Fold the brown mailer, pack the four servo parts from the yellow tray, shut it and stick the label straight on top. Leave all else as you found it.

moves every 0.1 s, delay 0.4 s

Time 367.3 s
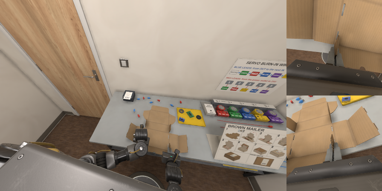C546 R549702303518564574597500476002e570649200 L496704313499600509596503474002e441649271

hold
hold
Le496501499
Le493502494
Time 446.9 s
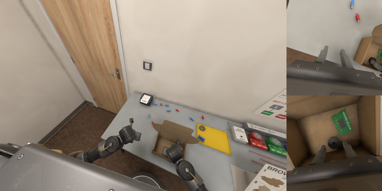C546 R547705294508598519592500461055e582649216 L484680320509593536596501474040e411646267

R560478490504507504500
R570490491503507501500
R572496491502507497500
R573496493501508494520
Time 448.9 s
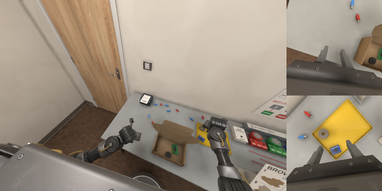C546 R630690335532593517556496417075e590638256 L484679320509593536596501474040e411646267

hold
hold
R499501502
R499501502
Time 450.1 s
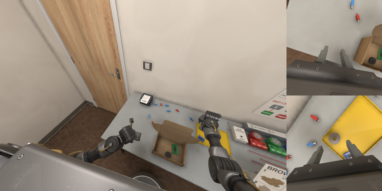C546 R630695344529594518552500414075e588635263 L484680320509593536596501474040e411646267

R501517500
R499506499500500499477
R499502499
R500501500500500500500
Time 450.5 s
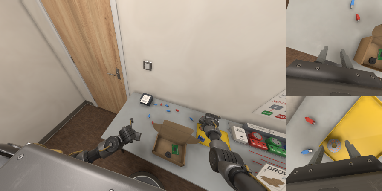C546 R636706347529594517551500414066e590629271 L484680320509593536596501474040e411646267

hold
hold
R500501500500500500492
hold
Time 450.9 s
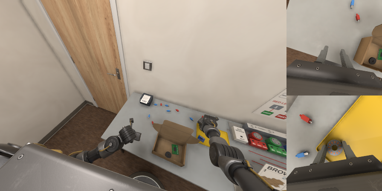C546 R636711347530594517552499414050e590626274 L484680320509593536596501474040e411646267

hold
R498480499499496500500
R496460497499493501500
R493450487499492501500
R491453475498492500500
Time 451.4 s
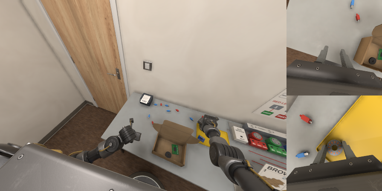C546 R636711347530594517552500414050e590626274 L484680320509593536596501474040e411646267

R489464460498493499500
R488477449498494499500
R485486438498496499500
R484490432498497499500
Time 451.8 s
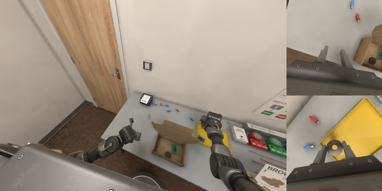C546 R634696343527594519559499419050e589633264 L484680320509593536596501474040e411646267

R480494430498498498500
R478495431
R471496436499499498500
R465497443499498498500
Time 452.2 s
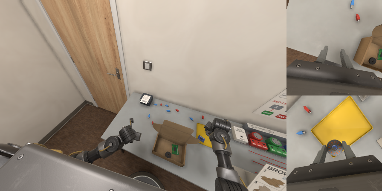C546 R628686322527594519565496424050e589643242 L484680320509593536596501474040e411646267

R457498458498497498500
R449498473498497500500
R443499493499495501500e522492502
R439500510499493502500
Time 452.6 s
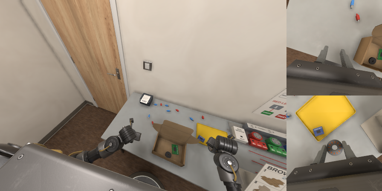C546 R616684293530593518567493426050e592646207 L484680320509593536596500474040e411646267

R438501522499491503500
R438501526499489504500
R438501528499486505500
R440501529499484505500
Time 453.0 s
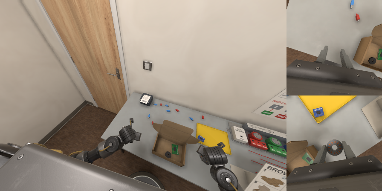C546 R593684288529594519572491431050e602642205 L484679320509593536596501474040e411646268

R440502532499483506500
R442503533499482506500
R447512530500487505500
R454523526
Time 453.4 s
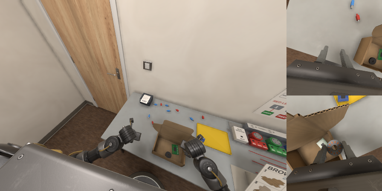C546 R569684300520596522584495445050e592646219 L484679320509593536596501474040e411646267

R472541519
R492555514
R503551506
R503534501
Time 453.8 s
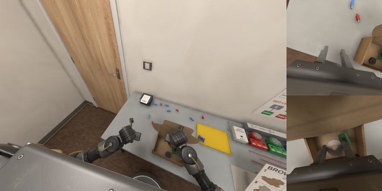C546 R547690312510597523592500461050e577649231 L484679320509593536597501474040e411646267

R501517499
R501508499500500500511
hold
hold
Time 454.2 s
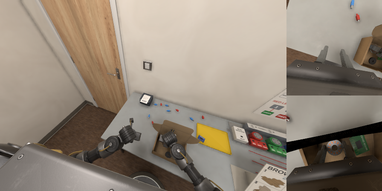C546 R544709316510597524592500461050e574649234 L484679320509593536596501474040e411646267

hold
hold
R499490497
R498479494
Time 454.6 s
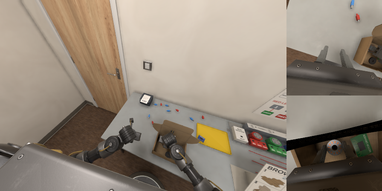C546 R545711316510597524592500461061e574649234 L484679320509593536596501474040e411646267

R498481495
R499492498
hold
hold
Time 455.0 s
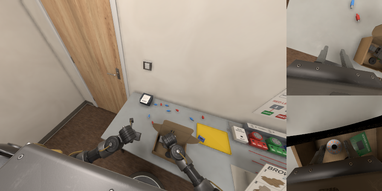C546 R544707315510597524592500461061e575649233 L484679320509593536596501474040e411646267

hold
hold
R501499499
hold
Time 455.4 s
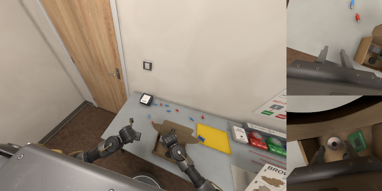C546 R544705314510597524592500461061e575649233 L484679320509593536596501474040e411646267

R501499499
hold
hold
R502477490501496499500
R507457479502492497500
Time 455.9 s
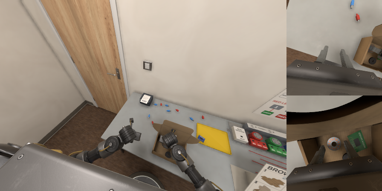C546 R544704314510597524592500461061e575649232 L484679320509593536596501474040e411646267

R522455471501489496500
R538466469500487496500
R549479470499486495500
R553488472498484493500
R554494475496482492500
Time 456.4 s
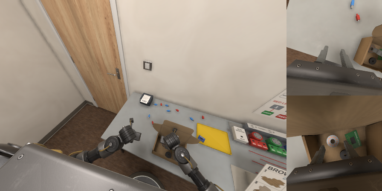C546 R546693309510596526595498468061e582648226 L484679320509593536596500474040e411646267

R553495478495481491514
R552495481494480491500
R551494484493479491500
R551494486492479492500
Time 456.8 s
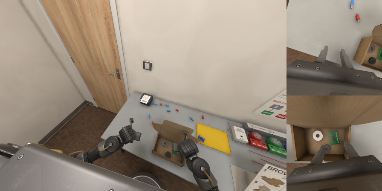C546 R566685297512596527599491489061e583648208 L484679320509593536596501474040e411646267

R551494489492479494500
R549496496492480496500
R548500505492480499500
R545506522494481502500
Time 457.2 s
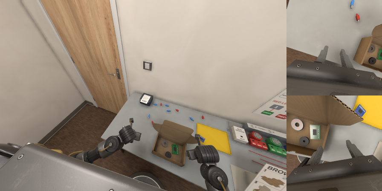C546 R587683289515596522596480519075e574649202 L484679320509593536596501474040e411646267

R538512538495483505500
R531517552497485508500
R526520560498486510500
R524522562500487512500
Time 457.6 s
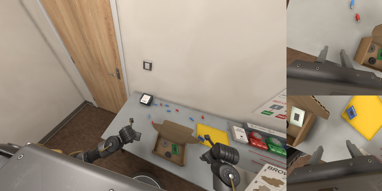C546 R604681288513598517587480545075e568651211 L484679320509593536596501474040e411646268

R523521558501488512500
R513513537502493509500
R505504515
hold
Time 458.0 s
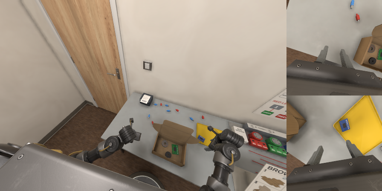C546 R619689310496599514575494566075e573645247 L484679320509593536596501474040e411646267

hold
hold
hold
R500501502
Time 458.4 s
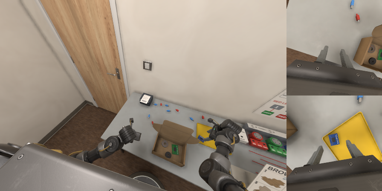C546 R624694322484598514569501572075e578640258 L484679320509593536596501474040e410646267

R500501502
hold
hold
hold
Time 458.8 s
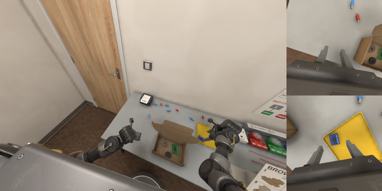C546 R624694323485598515570500572075e578640258 L484679320509593536596501474040e411646267

hold
R496523504500500500480
R492544508
R492544506
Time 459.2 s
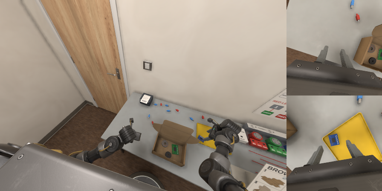C546 R624694323485598515570500572075e579639259 L484679320509593536596501474040e411646267

R497529503
R500515500
R500506499
R500502499
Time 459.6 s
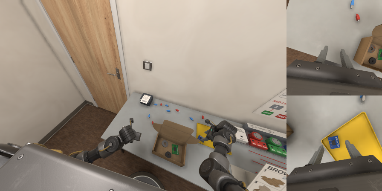C546 R622705325485598515569500572056e580639260 L484679320509593536596501474040e411646267

hold
hold
R500500500500500500476
hold
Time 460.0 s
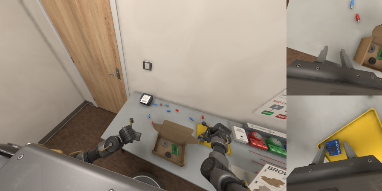C546 R621711325485598515569500572055e581638260 L484679320509593536596501474040e411646267

hold
hold
hold
hold
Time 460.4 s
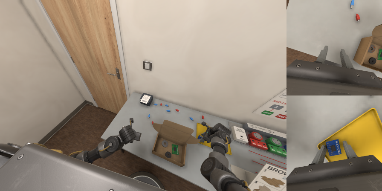C546 R621711325485598515570500572045e581638260 L484679320509593536596501474040e411646267

hold
hold
R500499499
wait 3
R505475499497507495500
R508451496495515490500
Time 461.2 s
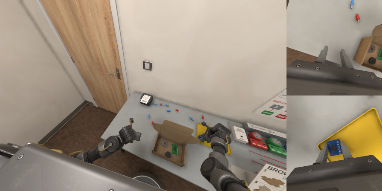C546 R621711325485598515570500572039e580639260 L484679320509593536596501474040e411646267

R506442487496519488500
R501449475498520489500
R496463461500520491500
R492477450502521493500
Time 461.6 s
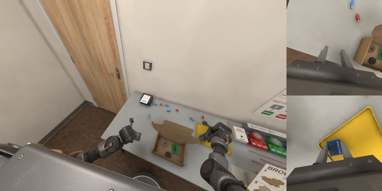C546 R623701324493599513576497565039e579640256 L484679320509593536596501474040e411646267

R486488443504522496500
R480493442506523498500
R469496451508523500500
R459498463509522501500e497500440
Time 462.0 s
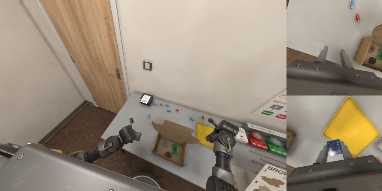C546 R622685310510599512590486540039e581647237 L484679320509593536596501474040e411646267

R447501481509521503500
R440503495509520505500
R435504505508518506500
R434503509507516507500
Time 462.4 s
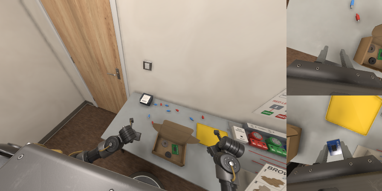C546 R610683291517597518598482508039e578650211 L484679320509593536596500474040e411646267

R434502510505514508500
R434502510503512508500
R436501511500510507500
R436500511498508506500
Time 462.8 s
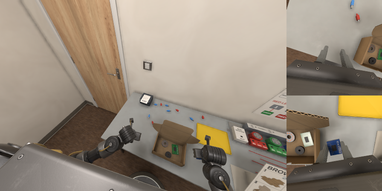C546 R588684290517596524598487483039e586647202 L484679320509593536596501474040e411646267

R437499511496506506500
R439501512495505505500
R445512515
R455526517
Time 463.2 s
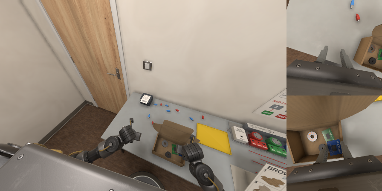C546 R559685295512596524594497465039e592646218 L484679320509593536597501474040e411646267

R473546512
R491556506
R500549500
R501531500
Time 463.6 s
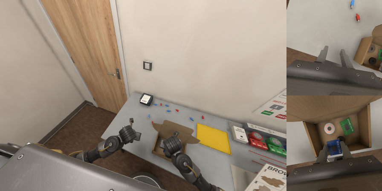C546 R537691301509598519592499461039e580648231 L484679320509593536597501474040e411646267

R501515500
R500507500500500500510
R500502500
hold
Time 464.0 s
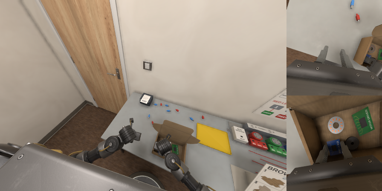C546 R534709303508598519592500461039e573650229 L484679320509593536596501474040e411646267

hold
R500498499
R499488497
R499478496
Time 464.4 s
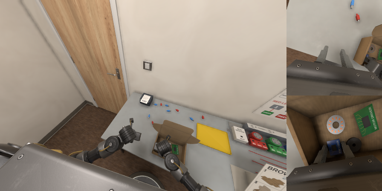C546 R534711303508598519592500461049e572650228 L484679320509593536596501474040e411646267

R499482497
hold
hold
hold
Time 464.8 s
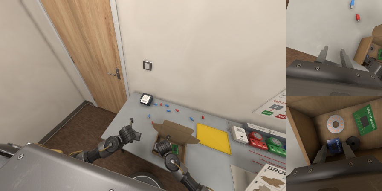C546 R534706302508598519592500461049e574649229 L484679320509593536596501474040e411646267

R502475505501499503500
R509452508504497505500
R530452503508495499500
R550465495510493492500
R561470493510493491500
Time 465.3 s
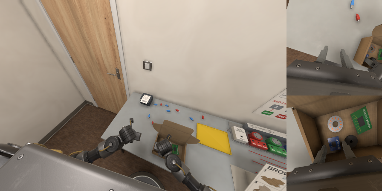C546 R534705302508598519592500461049e575649229 L484679320509593536596501474040e411646267

R556471494508493495500
R535480497
R512492498
hold
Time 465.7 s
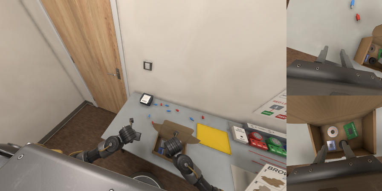C546 R545687303508595529594502467049e588647227 L485679320510593536596500474040e412646267

R500500501
hold
hold
R501500499
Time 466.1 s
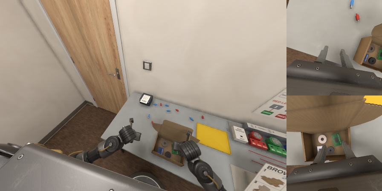C546 R559679301510593536596500473049e596645219 L484679320509593536597501474040e411646268

hold
R500500500
hold
hold
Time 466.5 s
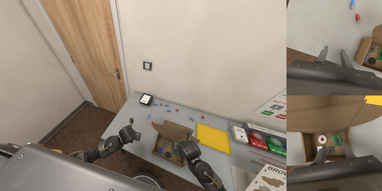C546 R559679301510593536596500473049e596645219 L484679320509593536596501474040e411646267

hold
B496500497
B483500488
B467501476
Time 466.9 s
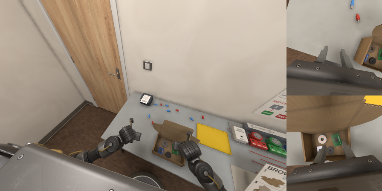C546 R560679301510593536596500473049e597645219 L484679320509593536596500474040e411646267

R500498495 B456501465
B454502464
L500498497 B460501469
B476501481
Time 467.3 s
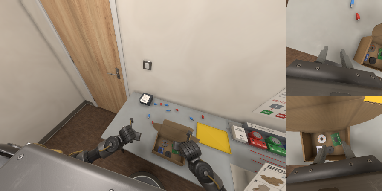C547 R559680300510593535596500473049e596644213 L484680319509593536596500474040e411645263

R499502507
hold
hold
hold
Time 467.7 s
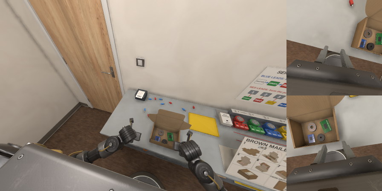C546 R560679302510592537596500473049e597645220 L484679322509592537597501474040e411646270

hold
hold
hold
hold
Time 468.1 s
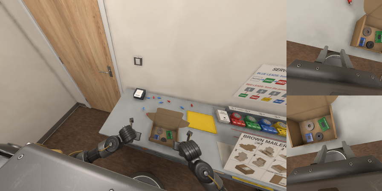C547 R560679300510593536596500473049e597644217 L484680320509593536596501474040e411645265

hold
hold
R520492504499499492500 L508504511502505502500
R539486511498498484526 L516508524504510503535
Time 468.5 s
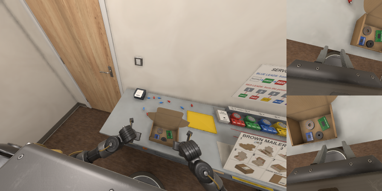C546 R560679301510593536596500473049e597645219 L484679320509593536596501474040e411646267

R548486522501497484500 L522505533506513502500
R542492529506497490500 L523499532507514499500
R533496533512496496500 L524489529509515495500
R523496535518494500500 L525482525511516492500
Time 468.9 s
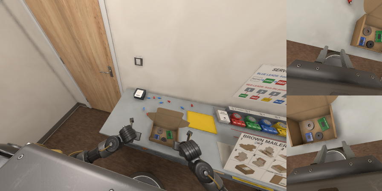C546 R565677303517592536596493474049e604642225 L487680324510592538595503469040e415646271

R512494535520489505500 L526477524513514489500
R507491534521484507500e486510467 L527477526514512488500
R501489525518481508500e502500477 L527479527514509488500
R497482520515478508500 L526482527513506488500
